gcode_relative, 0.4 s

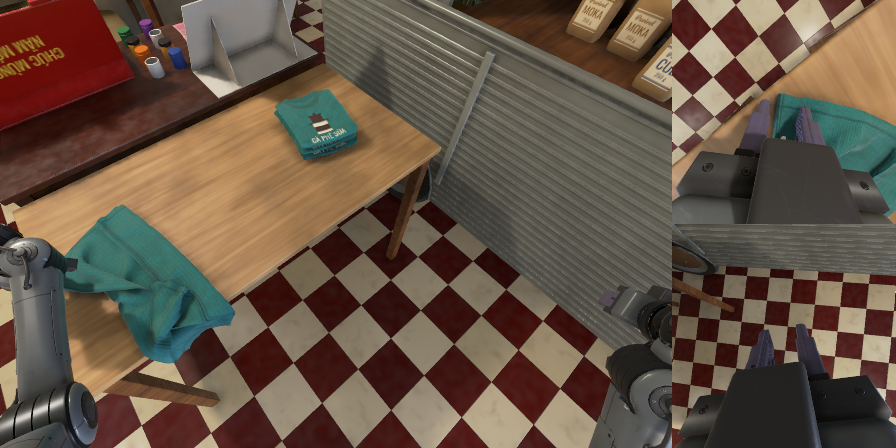R 475 -461 952, 51 -26 -82, -45 -89 0, 30. L 413 710 797, 0 26 -97, 100 0 0, 34. Base. Head 8 58. Camera 228 10 1506, 53 7 -85, 14 -99 0

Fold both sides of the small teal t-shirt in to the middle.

T2 G91 G1 X5.3 Y-0.3 Z0.7 A0.0 B0.0 C0.0 S12.4
